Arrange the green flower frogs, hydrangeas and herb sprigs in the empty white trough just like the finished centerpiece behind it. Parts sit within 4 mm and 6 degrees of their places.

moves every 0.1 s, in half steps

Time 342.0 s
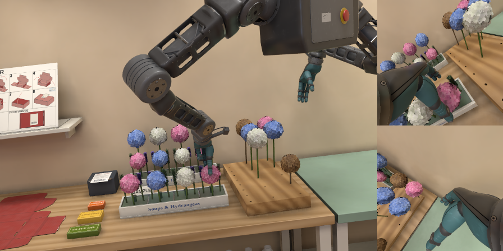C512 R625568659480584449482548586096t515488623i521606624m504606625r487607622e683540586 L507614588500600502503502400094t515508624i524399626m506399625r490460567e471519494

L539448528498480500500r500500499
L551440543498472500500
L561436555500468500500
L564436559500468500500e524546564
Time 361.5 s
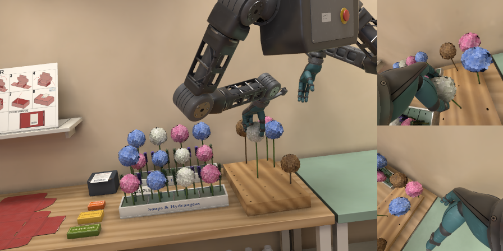C512 R625568659480584449482548586096t515488623i521606624m504606625r487607622e683540586 L559592618500600500551500414056t515486625i523414626m507415625r490459559e499543539

L492452500t500492499i501503500m499504499r500499497e486488507
L484464501t500499500i501500500m499500500e481486504
L471472500t500503500i500498500m499499500r500499498
L470480498t500505500i500497500m500498500
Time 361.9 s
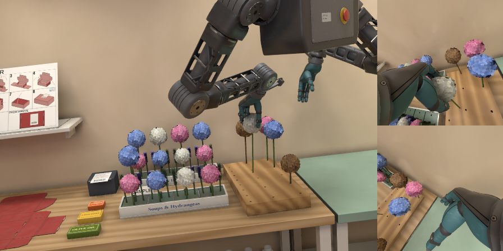C512 R625568659480584449482548586096t515488623i521606624m504606625r487607622e683540586 L555583618500600500551501414059t515487625i524413626m506414625r490458556e496541539

L482488500t500497499i500505499m500506500r500499501
Lt500501499i500503499m500501500r500500502
Lt500497500i500505500m500504500r500501504
Li500503500r500501504
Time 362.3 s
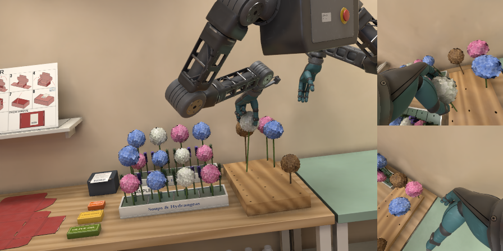C512 R625568659480584449482548586096t515488623i521606624m504606625r487607622e683540586 L553582618500600501551501414062t514491624i524414625m506415625r490458557e494540538

Lt501496500i500502500r500501504
L498500500t501496500r500501503
L474498497500502498500
L438496494501504496500m500502500r500500502
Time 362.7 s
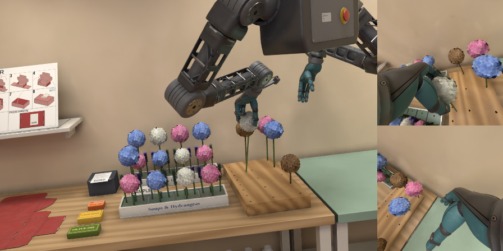C512 R625568659480584449482548586096t515488623i521606624m504606625r487607622e683540586 L552582618500600500551500414062t515492624i524414625m506416625r490459562e492539537

L406494492503506495500r500500502e432462442
L392494491503508495500e424450430
L383496491503510495500t500497500e429446425
L385498492504510493500e440444423
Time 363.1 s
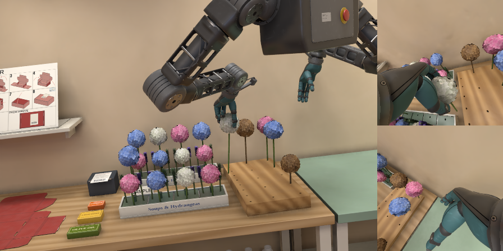C512 R625568659480584449482548586096t515488623i521606624m504606625r487607622e683540586 L529581616504600502546500411062t515492624i524414625m506416625r490459564e478530523

L385498492504508493500e449444427
L385498492503508495500e458444433
L385500492503508495500r500500501e465444438
L385500492503508495500
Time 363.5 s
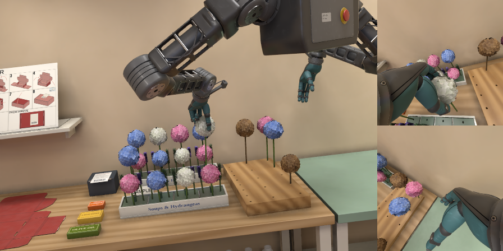C512 R625568659480584449482548586096t515488623i521606624m504606625r487607622e683539586 L505581614509600504540500408062t515492624i524414625m506416625r490459564e468518509

L385502492503510495500
L385502492504510493500
L385502492504508493500
L383504491503508495500
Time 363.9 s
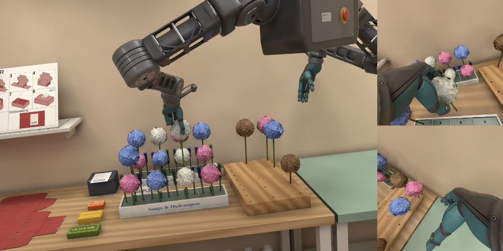C512 R625568659480584449482548586096t515488623i521606624m504606625r487607622e683539586 L480581612514599505533500406062t515492624i524414625m506416625r490459565e464508500

L392504491503508495500
L403504493503508495500
L429512496503506496500e493484507
L458522498
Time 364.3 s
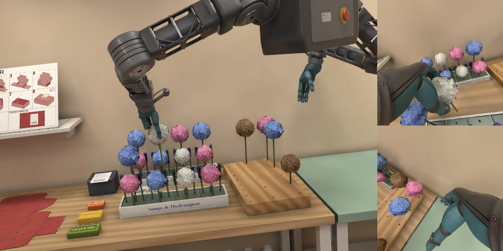C512 R625568659480584449482548586096t515488623i521606624m504606625r487607622e683540586 L460582611518598507528501404062t515492624i524414625m506416625r490459565e462503500

L482520498
hold
hold
hold
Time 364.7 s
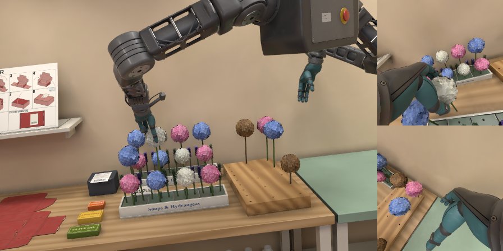C512 R625568659480584449482548586096t515488623i521606624m504606625r487607622e683540586 L457585610518598507528501404062t515492624i524414625m506416625r490459565e462503501

L501502474
L500504451
L498508449
L499510465
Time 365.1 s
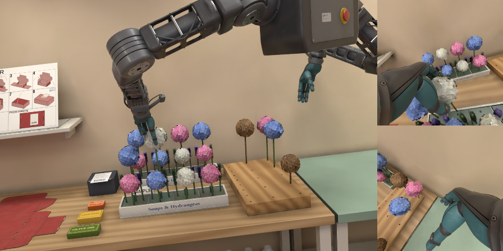C512 R625568658480584449482548586096t515488623i521606624m504606625r487607622e683540586 L457585604518598506528501404062t515492624i524414625m506416625r490459565e463501494

L499516484
L499520496
L499520504
L497520504
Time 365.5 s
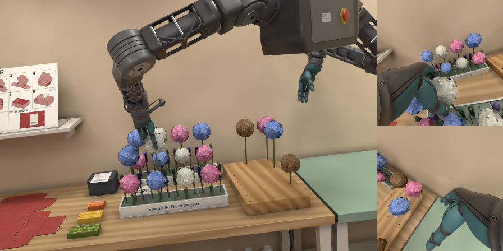C512 R625568659480584449482548586096t515488623i521606624m504606625r487607622e683540586 L457589601518598506528501404062t515492624i524414625m506416625r490459565e464502494

L497520504
L498516502
L500512500
hold
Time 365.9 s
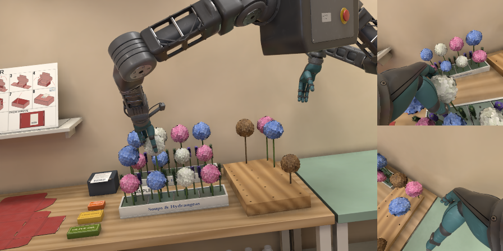C512 R625568659480584449482548586096t515488623i521606624m504606625r487607622e683540586 L456593601518598507528501404061t515491624i524414625m506417625r490459565e464504495

hold
hold
L500496500
L500494502
L501494504
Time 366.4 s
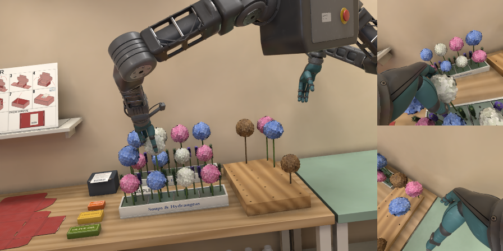C512 R625568659480584449482548586096t515488623i521606624m504606625r487607622e683540586 L457592601518598506528501404060t515491624i524414625m506417625r490459565e464504495

hold
hold
hold
hold
L500502502
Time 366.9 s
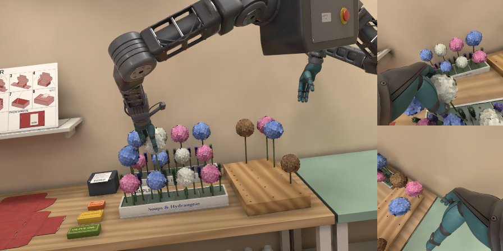C512 R625568659480584449482548586096t515488623i521606624m504606625r487607622e683540586 L457592602518598506528501404060t515491624i524414625m506417625r490459565e464504495

L499506504
L499512504
L500514500
hold
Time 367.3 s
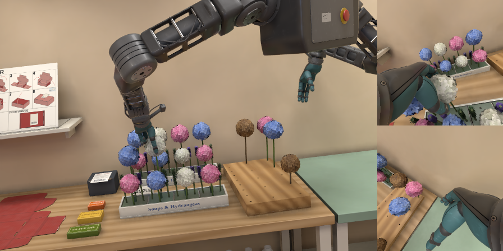C512 R625568659480584449482548586096t515488623i521606624m504606625r487607622e683540586 L457594602518598506528501404060t515491624i524414625m506417625r490459565e464505497

hold
L500500500
hold
L500502500
L498514502500500498500
L496528501
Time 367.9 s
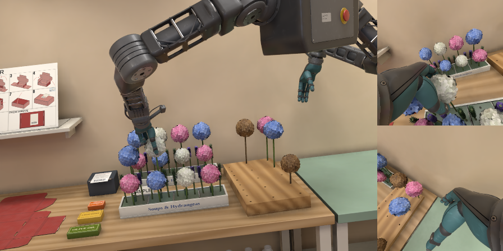C512 R625568659480584449482548586096t515488623i521606624m504606625r487607622e683540586 L456596602518598506528501404060t515491624i524414625m506417625r490459565e464506497

L496534501502500498500
L496532499
L496520499
hold
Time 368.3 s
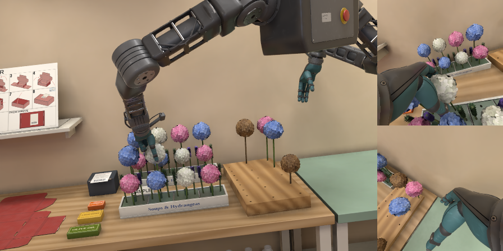C512 R625568659480584449482548586096t515488623i521606624m504606625r487607622e683540586 L456602602519598507528502404060t515491624i524414625m506417625r490459565e465509499

hold
L500500500
Li500501500
Lt500499500
Lt500501500i500499500m500499500
Lt500504500i500497500m500496500
Lt500505500i500494500m500494500
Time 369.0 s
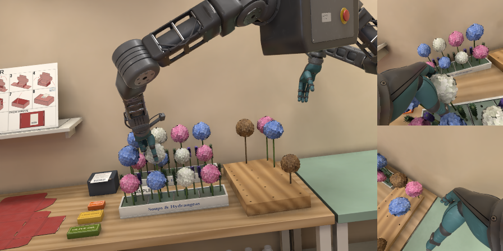C512 R625568659480584449482548586096t515488623i521606624m504606625r487607622e683540586 L456602603519598507528502404065t515493624i524412625m506415625r490459565e465509499

Lt500516500i500485500m500483500
Lt500518499i500483499m500480500r500500501
Lt500514498
hold
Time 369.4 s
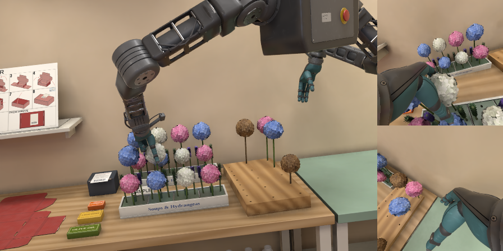C512 R625568659480584449482548586096t515488623i521606624m504606625r487607622e683540586 L456602603519598507528502404096t515510624i524395624m506396625r490459566e465509499

hold
hold
hold
L500496500
L494474499
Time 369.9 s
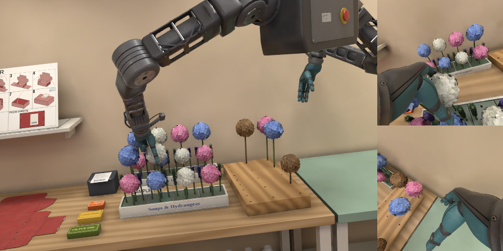C512 R625568659480584449482548586096t515488623i521606624m504606625r487607622e683540586 L456601603519598507528502404096t515512623i524394624m506394625r490459566e465509499

L489450496e491470484
L487442495
L491450496
L496470497
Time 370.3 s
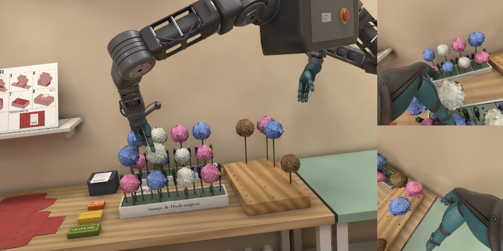C512 R625568659480584449482548586096t515488623i521606624m504606625r487607622e683540586 L453590602519598508528502404096t515512623i524394624m506394625r490459566e463503496

hold
hold
hold
hold
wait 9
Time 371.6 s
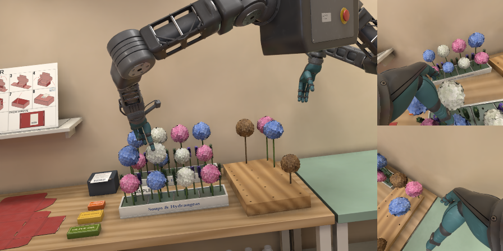C512 R625568659480584449482548586096t515488623i521606624m504606625r487607622e683540586 L453590602519598507528502404096t515512623i524394624m506394625r490459566e463502495

L532490512500506502500t500493502i499504501m500501500
L568480526500512502500t500486503i499507502m500505500r500500499
L593476537501516504500t500493502i500503501m500502500r500501500
L600478538501518504500t500502500i500501500m500503500
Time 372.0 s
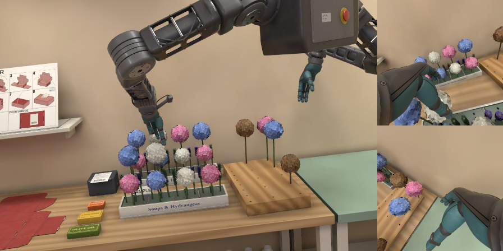C512 R625568659480584449482548586096t515488623i521606624m504606625r487607622e683540586 L465586606518598506520502402089t515502625i523399626m506397625r490459565e463503497

L608478542501518504500
L608480544501518504500e500518541
L604484549499518504500
L599488554499518506500
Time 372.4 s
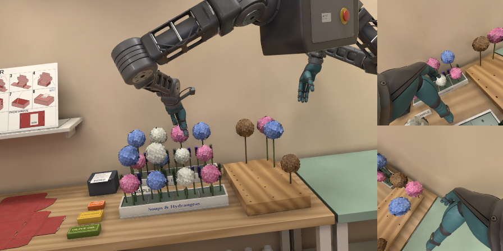C512 R625568659481584449482548586096t515488623i521606624m504606625r487607622e683540586 L490582617514599504505503400095t515508624i524399625m506398625r490460566e463507505

L598494560501518506500
L598498562501518504500
L595498564501518504500e520526585
L595498564501518504500e523520588
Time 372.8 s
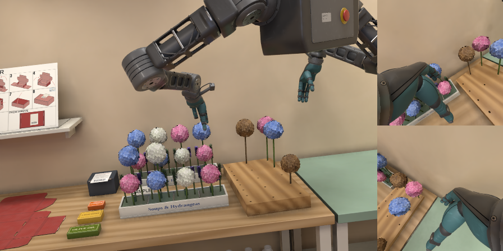C512 R625568659481584449482548586096t515488623i521606624m504606625r487607622e683540586 L511581630511599503492504400095t515508624i524399625m506398625r490460566e467514521

L595496564501518504500
L598496562501518504500
L598496560501518506500
L599496556501518506500
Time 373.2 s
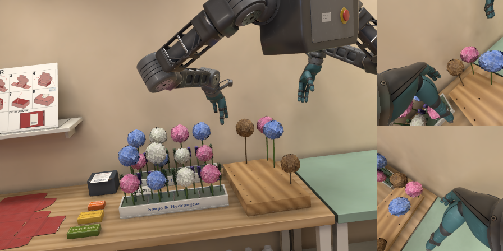C512 R625568659481584449482548586096t515488623i521606624m504606625r487607622e683539586 L532581644507600502478503402095t515508624i524399625m506398625r490460566e474518540

L601494557501518504500e550504587
L601494557499518504500
L599492556501516504500
L602494553501516504500
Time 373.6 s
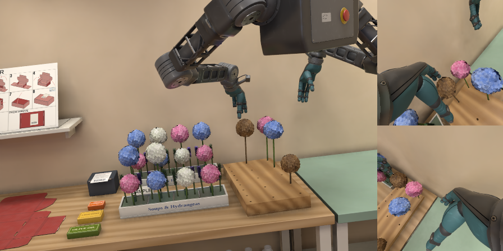C512 R625568659481584449482548586096t515488623i521606624m504606625r487607622e683540586 L554579656504600501466502406095t515508624i524399625m506398625r490460566e487519559

L602496553501518504500
L599494554501518504500e579486573
L592494549501516504500
L579496542501514504500
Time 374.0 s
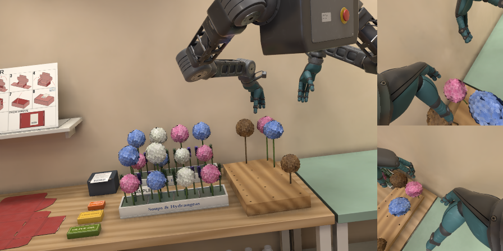C512 R625568659481584449482548586096t515488623i521606624m504606625r487607622e683539586 L572578665501600501456501410095t515508624i524399625m506398625r490460566e504517574

L556510527502510502500
L532518514
L513514505500502500500
L504504503
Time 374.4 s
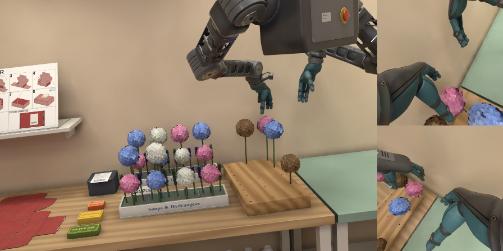C512 R625568659481584449482548586096t515488623i521606624m504606625r487607622e683539586 L581581669500600501451500413095t515508624i524399625m506398625r490460566e513517578

hold
hold
L500500500
hold
L500514500
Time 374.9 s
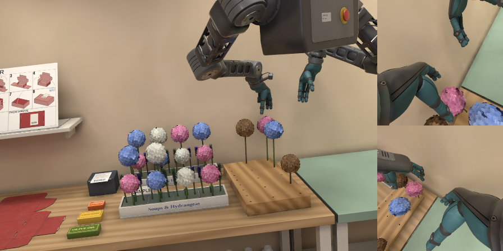C512 R625568659480584449482548586096t515488623i521606624m504606625r487607622e683539586 L580581670500600501451501413095t515508624i524399625m506398625r490460566e513517578

L498540500500498502500e516524491
L496558497e525536485
L498560498
L498556502
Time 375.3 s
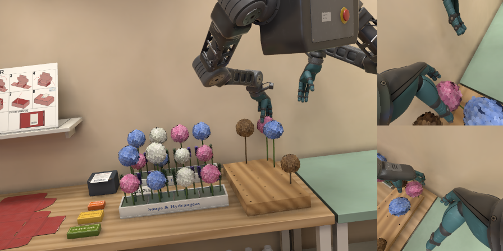C512 R625568659480584449482548586096t515488623i521606624m504606625r487607622e683539586 L580593669499600500452500412095t515508624i524399625m506398625r490460566e517523576

L498556500
L500542498
L502518500
hold
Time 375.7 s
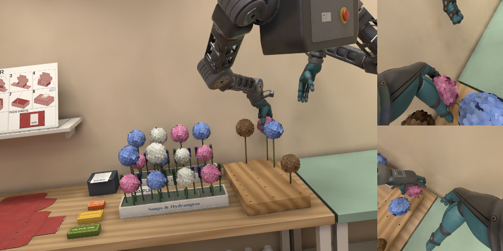C512 R625568659480584449482548586096t515488623i521606624m504606625r487607622e683539586 L580599670499600501452500412095t515508624i524399625m506398625r490460565e521525575

Lr500499501
hold
hold
Lr500500501
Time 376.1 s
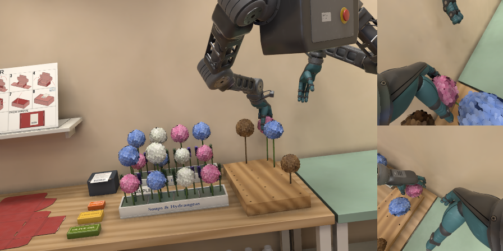C512 R625568659480584449482548586096t515488623i521606624m504606625r487607622e683539586 L580600669499600501452500412095t515508624i524399625m506398625r490459566e521525575

Lt500489500i500512500m500512500
Lt500488500
Lt500489500i500511500m500512500
Lt500503500i500498500
Lt500491501i500505501r500500499
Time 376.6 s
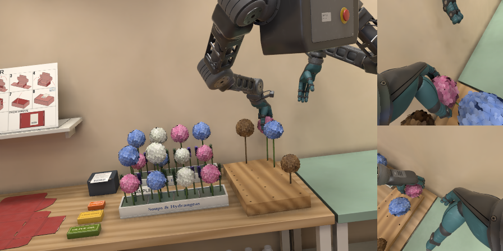C512 R625568659480584449482548586096t515488623i521606624m504606625r487607622e683539586 L580600669499600501452500412077t515501624i524408625m506410625r490460566e521525575

Lt501471499i499514500m500511499r500500497
Lt502452493i499523499m500519497
Lt503450490i498525498m500523495r500500497
L500488500i498526498m500524495r500500497
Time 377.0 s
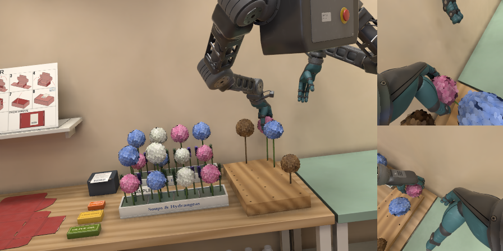C512 R625568659480584449482548586096t515488623i521606624m504606625r487607622e683539586 L580600669499600500452500412068t514494625i524411626m506412625r490460563e521525575

L500468500i498526497
L500450502t503461492i499521498m499520496r500500497
L500442500t502471496i499515499m499514498r500499497
L496446499t502482499i500509500m499508499
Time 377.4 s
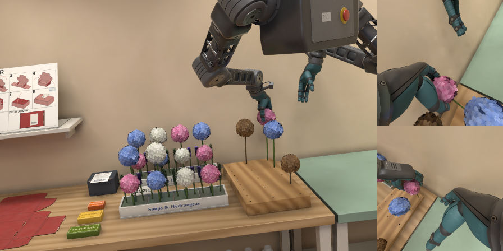C512 R625568659480584449482548586096t515488623i521606624m504606625r487607622e683539586 L580589669499600501452500412058t515489625i523415626m506416625r490459559e517523576

L489458496t501492500i500504500m500503500r500499497
L481466492t501498500i500502500m500501500e468486498
L472474486t500501500i500501500m500499500r500499498e461488492
L476482489t500503500i500499500m500498500
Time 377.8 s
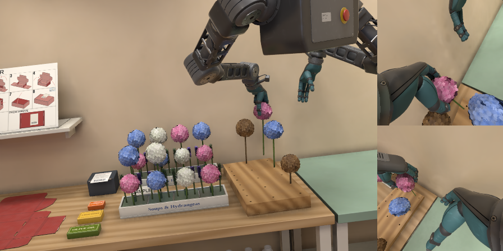C512 R625568659480584449482548586096t515488623i521606624m504606625r487607622e683539586 L575582667499600501452500412061t515491625i523414626m506415625r490458556e510521575

L487492493t500498500i500504500m500503500r500499501
Lt500498499r500500502
Li500503500m500503500r500501504
Lt500498500m500501500r500501504
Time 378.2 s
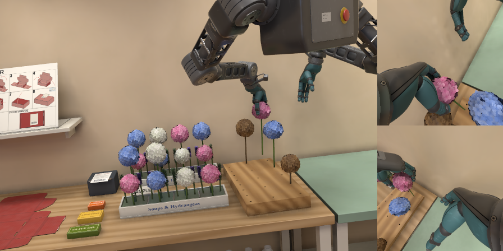C512 R625568659480584449482548586096t515488623i521606624m504606625r487607622e683539586 L574582667499600501452500412062t515493624i524415626m506417625r490458559e508520574

L490498490500494500500t500498500r500501504
L467494469500484500500r500501503
L445494448500474500500t500498500i500501500
L431496435500468500500r500500502
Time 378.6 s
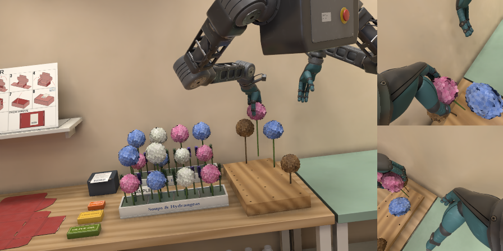C512 R625568659480584449482548586096t515488623i521606624m504606625r487607622e683539586 L566581659499600501464500407063t515494624i524415626m506416625r490459563e501523568

L424496432500466498500m500499500
L419498433500464500500r500500501e437516426
L414498438500464500500e445510428
L413498444502464500500m500501500e451508427
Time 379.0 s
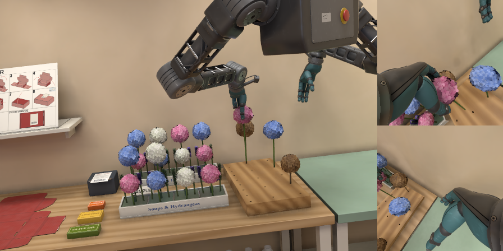C512 R625568659480584449482548586096t515488623i521606624m504606625r487607622e683540586 L548580645500600502490502400064t515494624i524415626m506415625r490459564e488526552

L410500448502464500500t500498500r500500501e457504428
L410500452500464500500
L407500455500464500500
L405500457500464500500
